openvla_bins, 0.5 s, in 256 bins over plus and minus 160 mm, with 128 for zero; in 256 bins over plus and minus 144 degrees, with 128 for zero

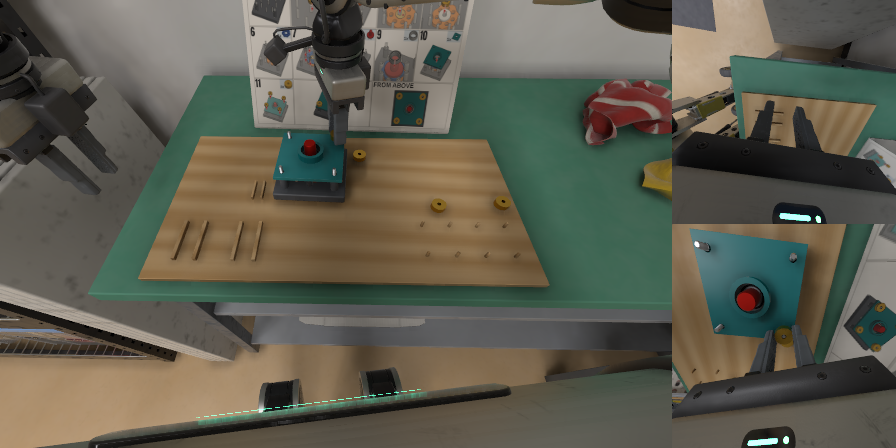R 2 -162 485, 0 56 83, -27 -80 54, 23. L -313 -64 362, 0 56 83, 14 -82 55, 28. Base. Head -6 56. Camera 391, 0 -56 -83

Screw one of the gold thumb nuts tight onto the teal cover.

128 128 128 128 141 148 0 128 128 128 128 128 128 63 128 128 128 128 128
